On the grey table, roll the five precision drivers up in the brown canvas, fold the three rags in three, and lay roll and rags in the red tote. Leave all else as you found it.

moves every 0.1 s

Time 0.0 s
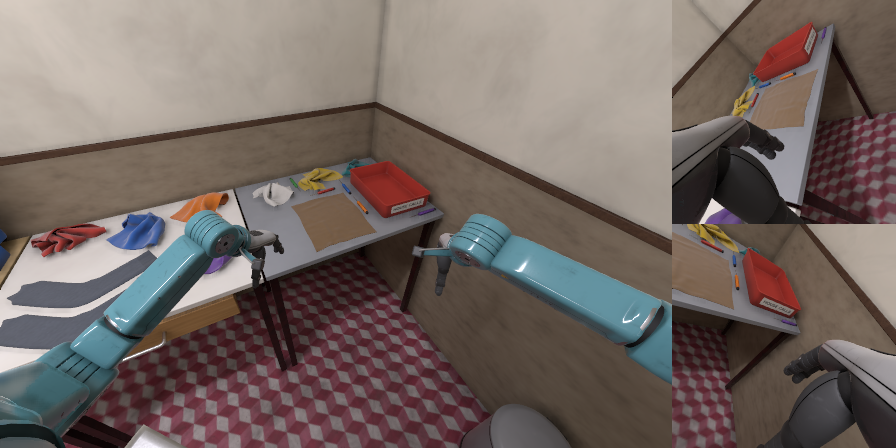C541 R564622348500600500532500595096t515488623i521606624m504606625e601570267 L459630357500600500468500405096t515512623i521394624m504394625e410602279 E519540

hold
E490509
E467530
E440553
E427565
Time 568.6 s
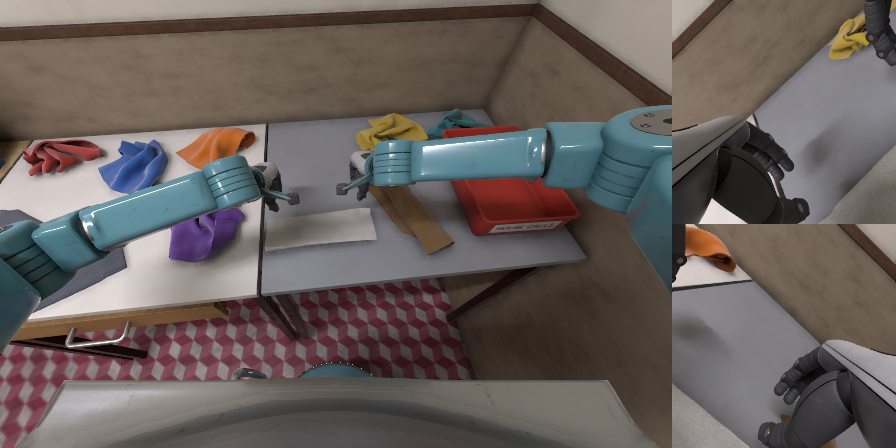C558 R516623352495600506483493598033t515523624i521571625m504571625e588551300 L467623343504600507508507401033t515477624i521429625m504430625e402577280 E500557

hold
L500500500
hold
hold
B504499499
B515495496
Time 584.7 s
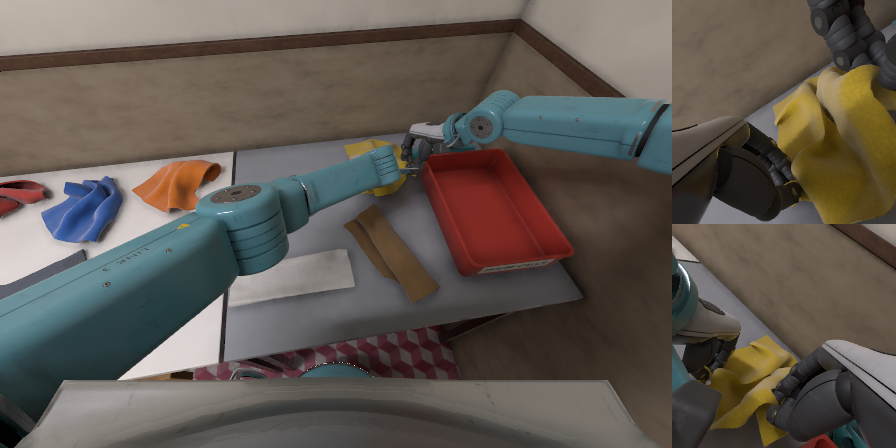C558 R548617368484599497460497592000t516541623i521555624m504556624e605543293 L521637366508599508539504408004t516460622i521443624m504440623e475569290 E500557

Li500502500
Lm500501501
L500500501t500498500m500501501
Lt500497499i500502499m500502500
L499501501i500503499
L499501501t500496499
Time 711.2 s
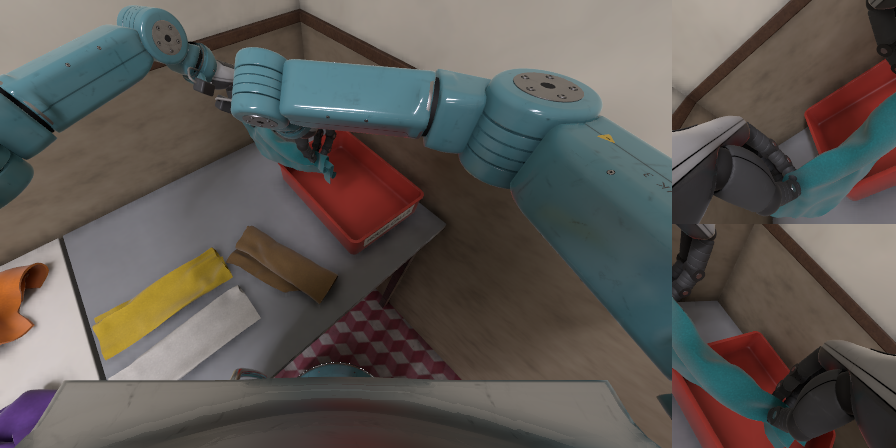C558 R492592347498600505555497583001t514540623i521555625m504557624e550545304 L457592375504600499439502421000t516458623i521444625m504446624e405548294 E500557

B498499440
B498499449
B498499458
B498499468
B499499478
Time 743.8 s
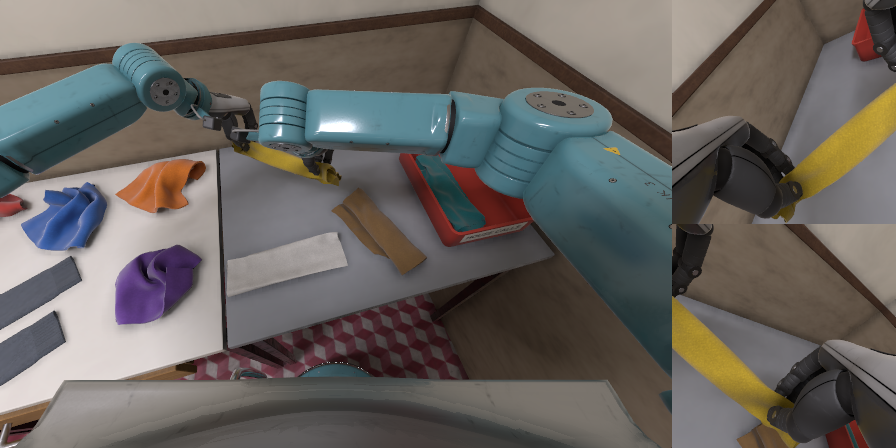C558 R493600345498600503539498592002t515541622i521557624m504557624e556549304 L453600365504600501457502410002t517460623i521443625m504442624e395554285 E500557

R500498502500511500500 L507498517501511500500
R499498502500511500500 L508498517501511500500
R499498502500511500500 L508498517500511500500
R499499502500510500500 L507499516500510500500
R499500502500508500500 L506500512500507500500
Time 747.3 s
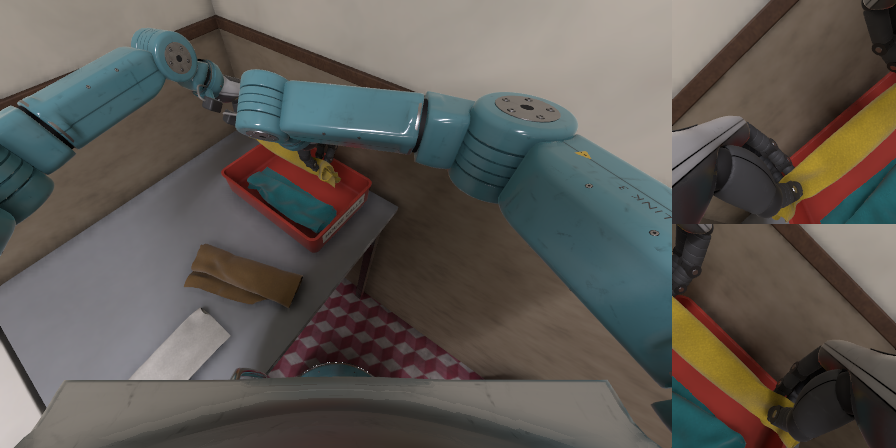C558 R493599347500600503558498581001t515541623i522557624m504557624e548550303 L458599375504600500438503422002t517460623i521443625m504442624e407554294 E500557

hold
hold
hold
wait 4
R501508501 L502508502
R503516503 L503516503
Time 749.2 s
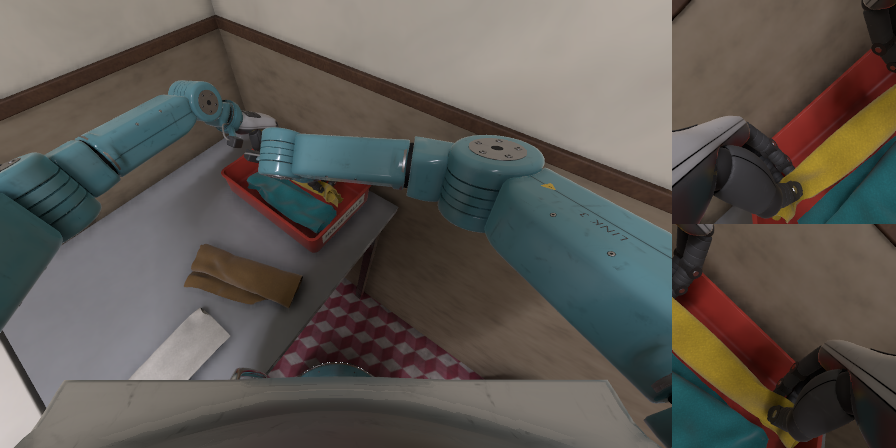C558 R494619349500600504559496581001t515541623i522557624m504557624e547561300 L460619377504600501437503422002t517460623i521443625m504442624e414563294 E500557

R500516499 L499517500
R499515499 L500515499
R499512498 L499512498
R497510496 L497510497
R496509495 L495508495
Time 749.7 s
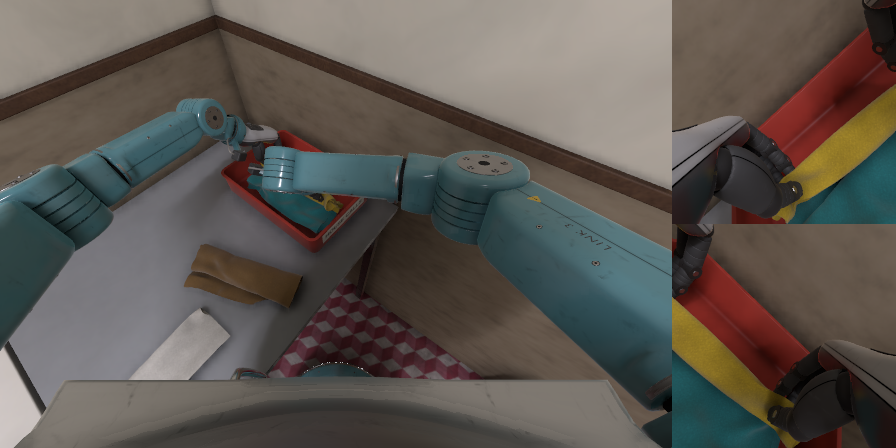C558 R494627348500600504559496581001t515541623i522557624m504557624e545565298 L459627376504600501437503422002t517460623i521443625m504442624e415567293 E500557

R495508495 L495507494
R495506494 L495507494
R495505493 L495506494
R495505493 L494504494
R495504494 L494504494
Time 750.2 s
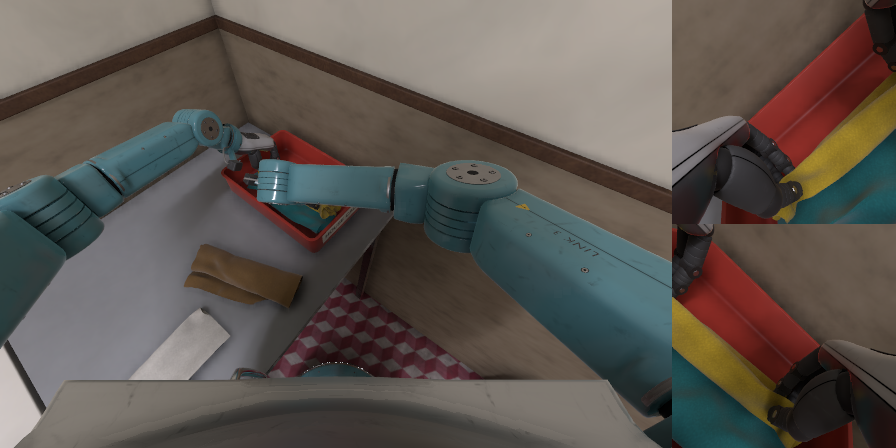C558 R491630345500600505559496581001t515541623i522557624m504557624e543567297 L457630373504600501437504422002t517460623i521443625m504442624e411569291 E500557

R496504495 L495504494e492499497
R496504495 L496504495
R496503495 L496503496
R497502496 L496503496
hold
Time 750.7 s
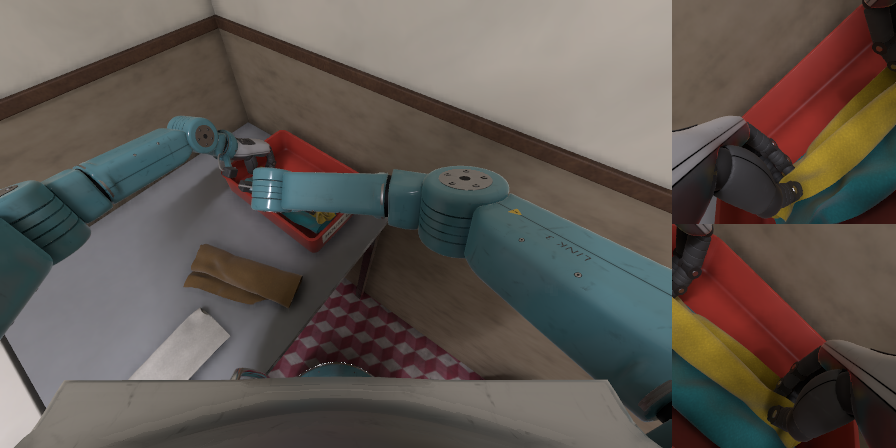C558 R489632342500600505559496581001t515541623i522557624m504557624e541568296 L454632371504600501437504422002t517460623i521443625m504442624e408569289 E500557

R500501499
L500500500
hold
Ri499492498
R499500499t501505498i499495499m500499500 L499500499t499494498i499505498m500501500
R499499498t501497500i499501500m500502501 Lt498502500i500499500m500498500
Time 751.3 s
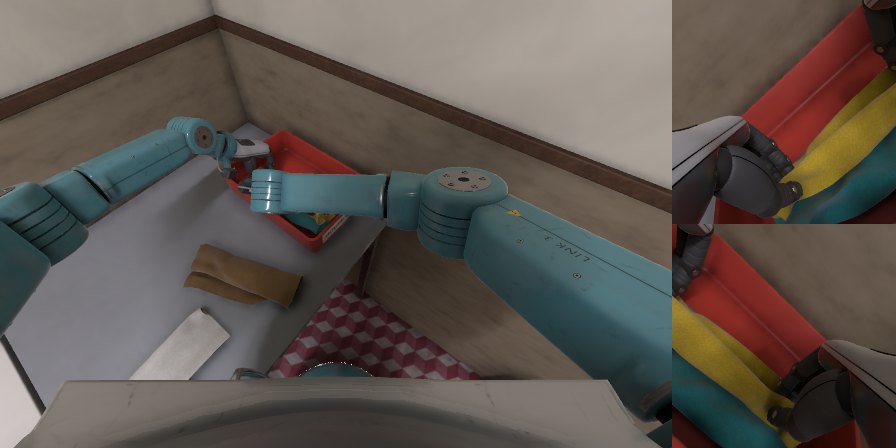C558 R489632342500600505559496581002t515540623i521557625m504558624e541568295 L454632370504600501437504422002t517460623i521443625m504442624e407569288 E500557

R499499498t500489502i500507501m500507502 L498500498t498510502i500493501m500494501
R499499499t500492502i500505501m500504501 L498499498t498508502i500495501m500496501
R498500498t500488502i500509501m500508501 L498499498t499512501i500491501m500492501
R498500498t500496500i500502500m500502500 L499499498t500504500i500498500m500498500
R499499498t500493500i500507500m500506500 L499500498t500507500i500494500m500494500
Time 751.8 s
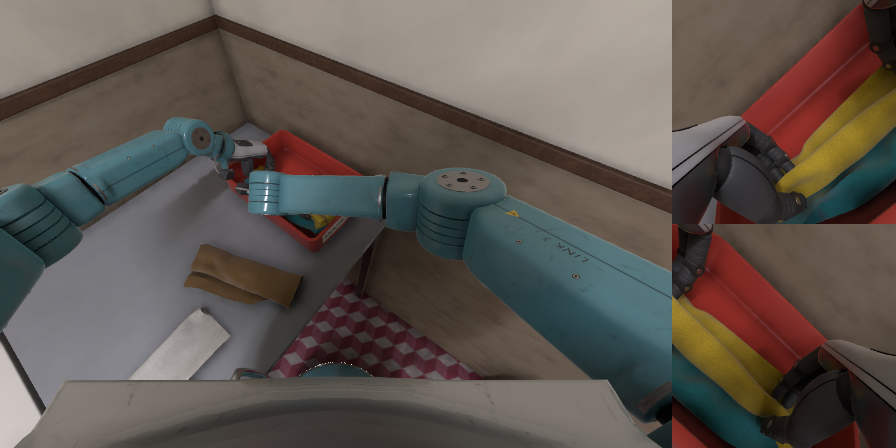C558 R488632341500600505559496581021t515529625i521565625m504565626e541568295 L453632369504600501437504422021t515471624i521435626m504435625e406569288 E500557

R499499498t500499500i500501500m500500499 L499500498t500501500i500499500m500499500
R499499498t500494500i500506500m500505500 L499499498t500506500i500494500m500494500
R498499498t500495500i500505500m500505500 L499498499t500506500i500495500m500495500
R499496499 L499495499t500505500i500495500
R500491500t500497500m500503500 L499491500
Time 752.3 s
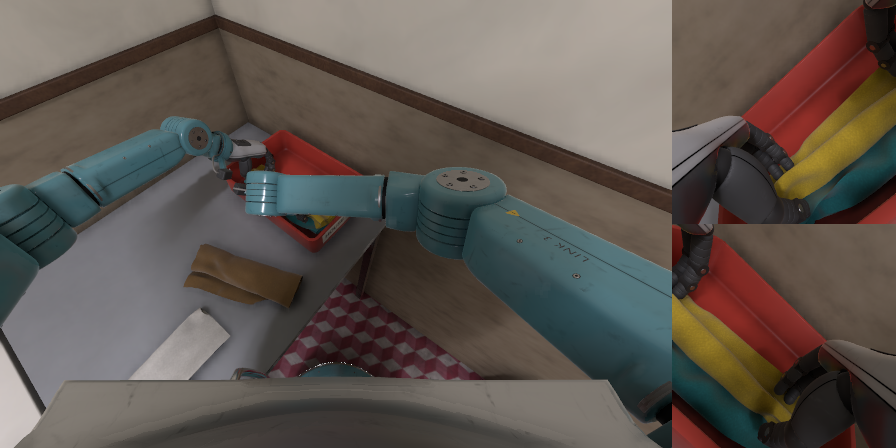C558 R487630340500600505559496581034t515522625i521572626m504571625e541568295 L453630368504600501437504422035t515478624i521428626m504428625e405568287 E500557

R500486500 L500486500
R500483500 L500483500
R500482501 L501482500
R501482501 L501482501
R501485501 L501485502
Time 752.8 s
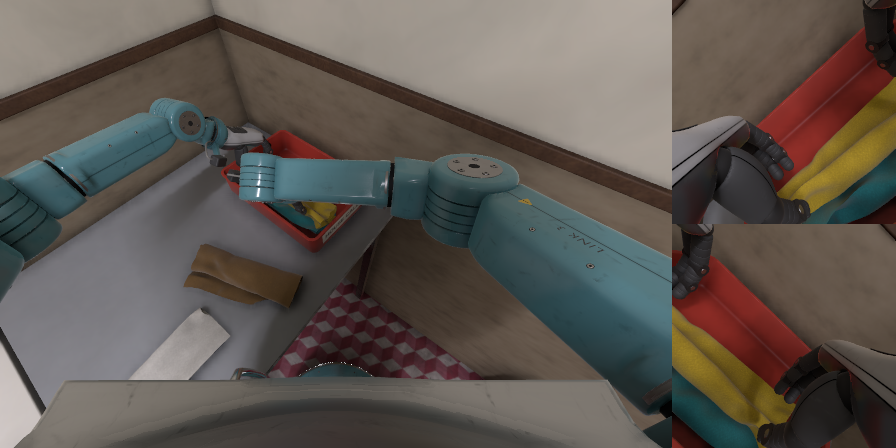C558 R488622340500600505559496581036t515521625i521572626m504572625e542565297 L453622369504600501437504422036t515478624i521428626m504428625e403565287 E500557

R501488501 L500489501
L501493501
R500498501
hold
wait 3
L499500499
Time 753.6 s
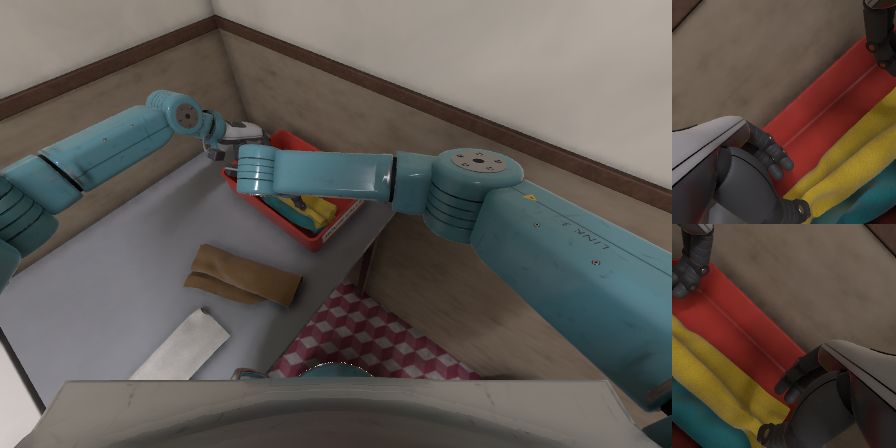C558 R488619341500600505559496581036t515521625i521572626m504572625e543563298 L453619369504600501437504422036t515478624i521428626m504428625e402564288 E500557

hold
R500500499
hold
R500500500
hold
R500500501499499501500t500501500i500499500m500499500 L501501501499500501500i500501500
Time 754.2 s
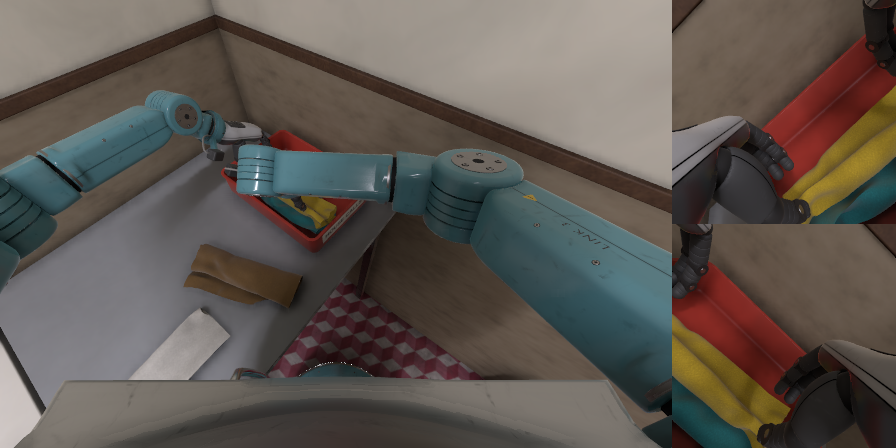C558 R488619340500600505559496581036t515521625i521572626m504572625e543563298 L453619369504600501437503422036t515478624i521428626m504428625e402564287 E500557

R501500504497499503500 L503501502497501502500
R502502507494498504500t500504500i500498500 L506501503494503504500t500497500i500502500m500501500
R502504509493498506500t501507498i500496499m500498499 L507503504492504506500t501493499i500504499m500502499
R502506509492498507500t500501500i500499500m500499500 L507505504492504506500t500499500i500501500m501500500
R502508509492498507500t500505499i500496499m500498499 L508508504492504506500t500495499i500504499m500502500
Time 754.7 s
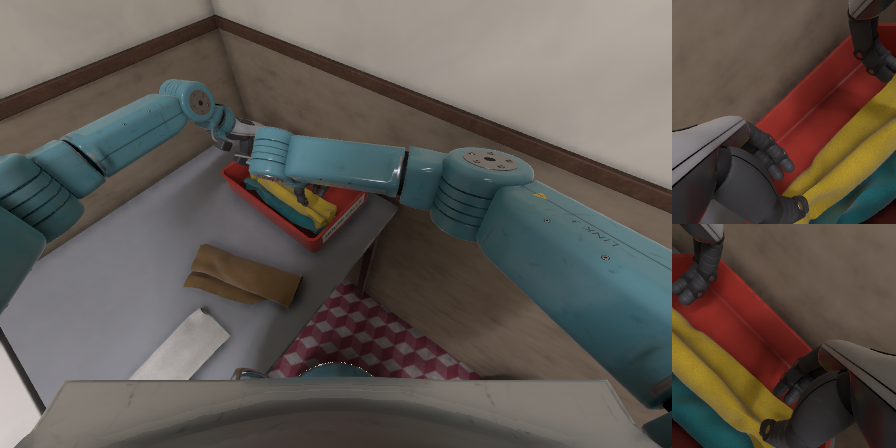C558 R488620343493600496557508582029t515526624i521569625m504571625e546564299 L455620370497600492434492425030t515475624i521431625m504429625e411562293 E500557

R502510509493497506500t500499501i500499501m500499501 L507510504492504506500t500500501i500501500
R502511507494498506500t500501500i500499500 L506512503493503506500t500499500m499500500
R501513506495499505500t500505499i500497499m500498500 L505512502495502504500t500496499i500503499m500501499
R501515504496499503500t500502500i500497500m500496500 L504514501497502503500t500498500i500503500m500505500
R500515502t500503500i500497500m500498500 L502515501498501502500t500496499i500501500m501502500
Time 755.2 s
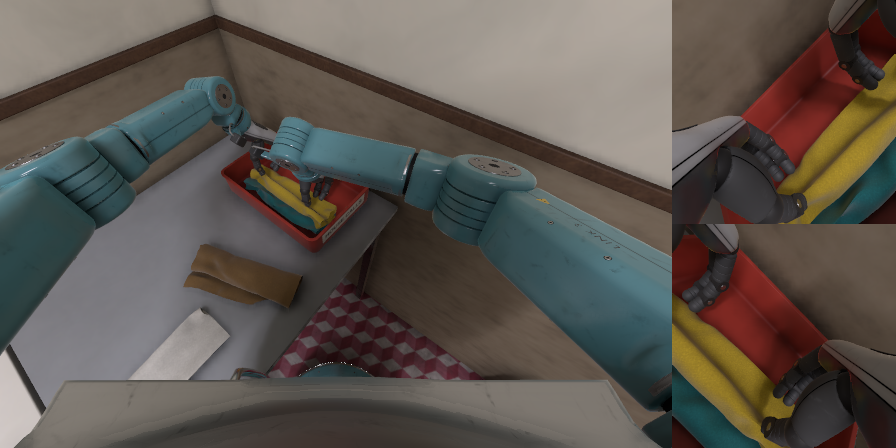C558 R488627347483597483552524582022t515530624i521566625m504568625e547566298 L458627371488597480431477431024t515471624i521434624m504431625e425561299 E500557

R500515501t500507498i500495499m500497499 L500516500t501492498i500503499m500502499
R500515500t500499500i500499500m500499500 L500515500t500501500i500500501m500502500
R500513499t500503499i500498499m500497499 L500514500t500498500i500501500m500502500
R499509499502500499500m500498500 L499510500502500498500t500496499i500503499m500502500
R498505498506500496500t500500501i500501500m500499500 L498506499506500495500t500493499i500505499m500502500
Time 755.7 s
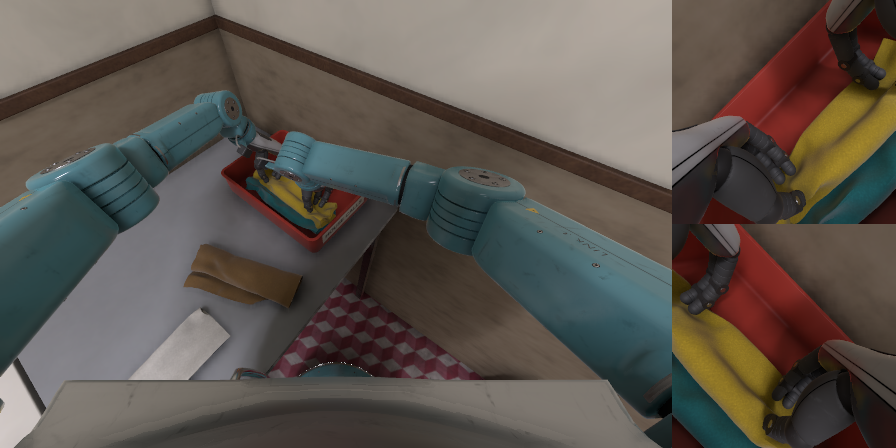C558 R488634347483597483552524582017t515532623i521563624m504565625e546569297 L458634371487597479431476432019t516469623i521435625m504435625e430564299 E500557

R498503497509500494500t500495501i500504501m500503501 L497503497508500493500t500495499i500503499
R498503496510500494500t499494501i500505501 L496502497508500492500t499502501i500499501m500500501
R498503496509500495500t500493501i500506501m500505501 L497502498507500492500t499509501i500494501m500496500e476507488
R499503497508500495500t500494501i500505501m500505501 L497502498507500493500t499511501i500493501m500496500
R498503497507500495500t500493501i500507501m500507501 L497502497506500494500t499511501i500492501m500495500
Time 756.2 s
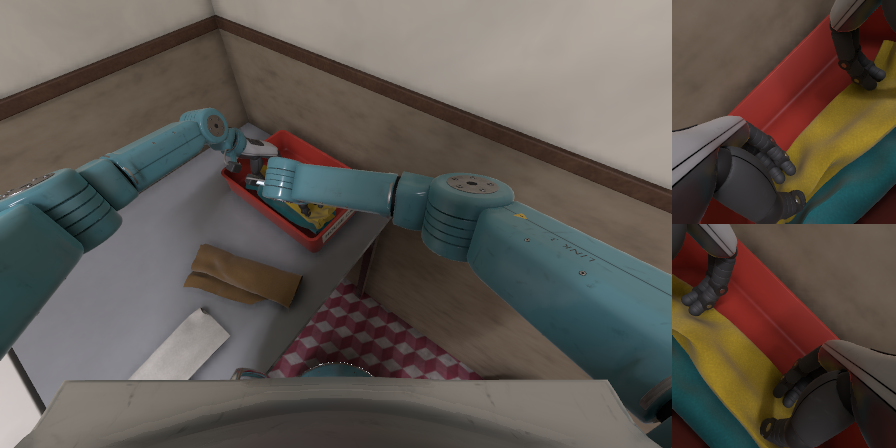C558 R488635346492600498553506584025t515527624i521567625m504566625e543570295 L457635370499600492429494430019t516469623i521436625m504434625e416569293 E500557

R498503497505500496500t499493500i500506500m500507500 L497502497504500495500t499509501m500496501
R499503497t499490500i500507500m500508500 L498501498502500497500t500508501i500494501m500494501
R499502497t498489500i500505500m500508500 L498501498t500507501m500494501
R498502496500500500500t498488500m500507500e498498500 L498501498t500507500i500495500m500493500
R498502497t498489500i500501500m500506500 L498501498t500507500i500495499m500493500
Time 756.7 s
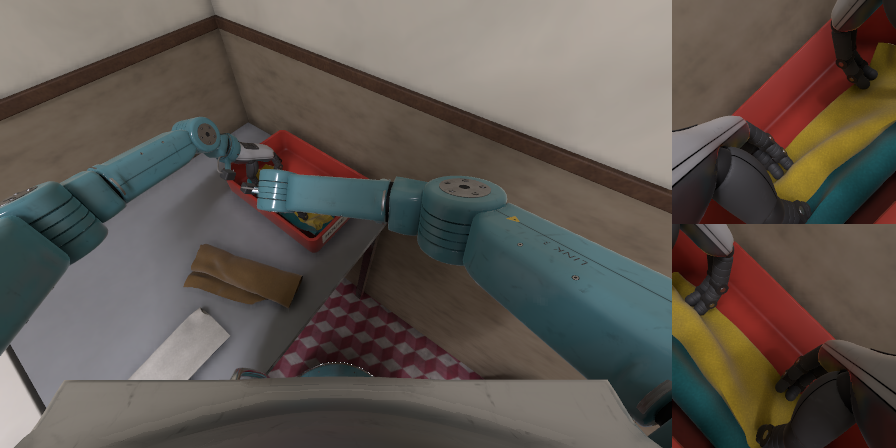C558 R487635345496600504553499585041t516520624i521575625m504576625e542571295 L456635369505600498429502429038t515480625i521427626m504427625e412570290 E500557

R498502497t498488500i500503500m500507500 L498501498t500507500i500495499m500493500
R499501497t499491500 L498501498t501507500i500496500m500493500
R499501498t500493500i500504500m500506501 L497501498t501507500i500497500m501493500
R499501499t501501500
Rt501507500i500497499m500500501 Li500499500
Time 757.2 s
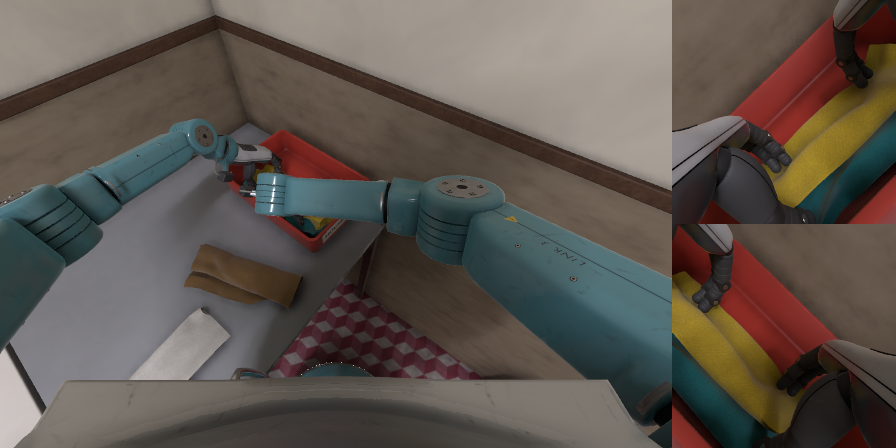C558 R486635344496600504553498585060t514507624i521580626m504584625e541571294 L455635368505600498429502429055t515489624i521421625m505417625e411571289 E500557

Rt501514500i500492499m500496500
Rt500503500i500499500m500498500 Lm499500500
Rt500502500i500499500m500499500 Lt500500499
Rt500497500i500505500m500498500 Lt500499499m499501500
Ri500504500 Lm500502501
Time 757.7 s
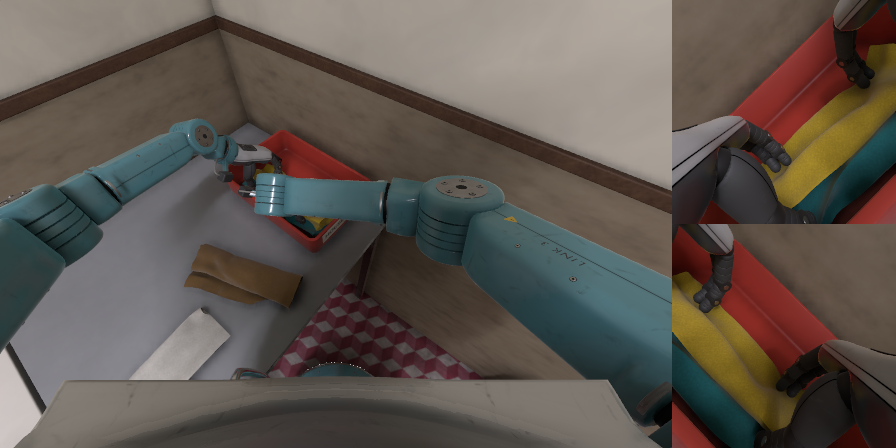C558 R486635343496600504553498585049t515515624i521577625m504581625e541571294 L455636368505600497429502430056t516489624i521420625m504417625e411571289 E500557

Lt499498500m500502501
R500500499m500498500 L499500500m500502501
R500495499i500499500 L499495499t500498501
R500489500t500501500i500498500m500498500 L500490499t500497501i500501500m500503500
R500482501t500505500i500497500 L500483501t500496500i500503500m500502499
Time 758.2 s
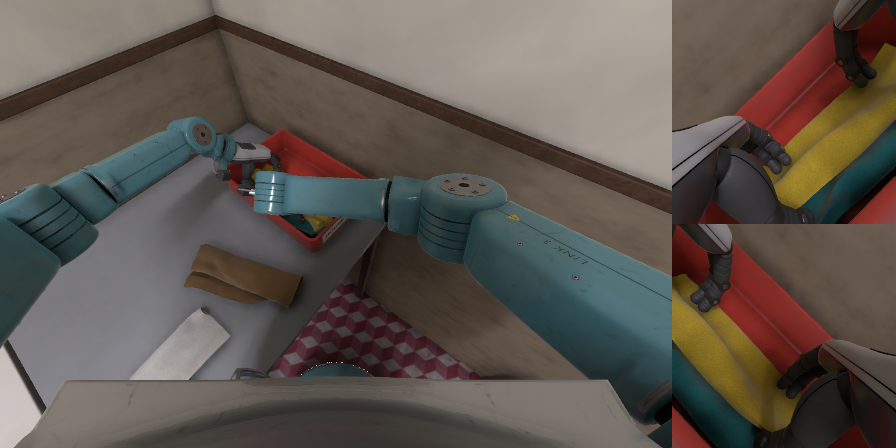C558 R486633343496600504553498585051t515514624i521580625m504579625e542570295 L455633368505600498429502429052t515487624i521420625m504420626e409570289 E500557

R501478500t501510500i500494500m500498500 L500478502t500499500i500502500m500502499
R503476500t501515498i500491499m500496499 L500475504t500498500m500502500
R506476501t500501500i500499500m500499500 L501476504t500493500i500504500m500503500
R506480501t499495500 L501479505t500499500i500501500m500500501
R505485501t499492501m500501501e507490506 L500484504t500494500i500504500m500502500
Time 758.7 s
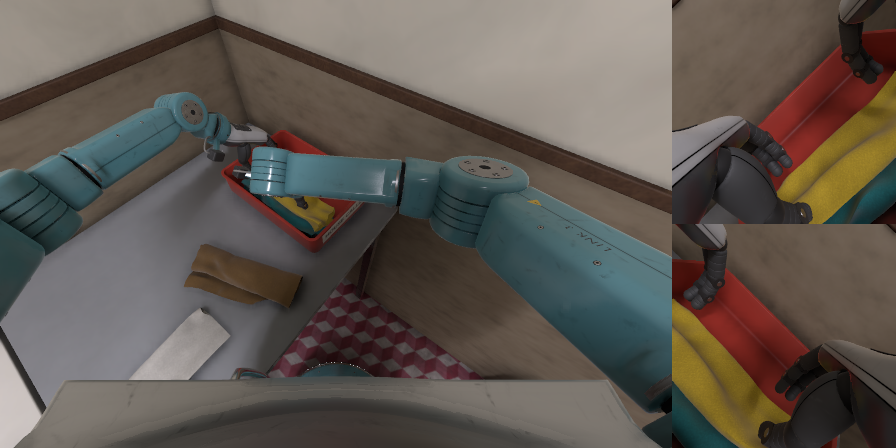C558 R488622343496600504553498585036t516524624i521574625m504576625e546565298 L455623369505600498429502430043t515482624i521424625m504423625e407565290 E500557

R503492500 L500491503t500502500i500499500m500501500
Lm500501500
hold
R500500500 L500500500
hold
R500497499 L500498500
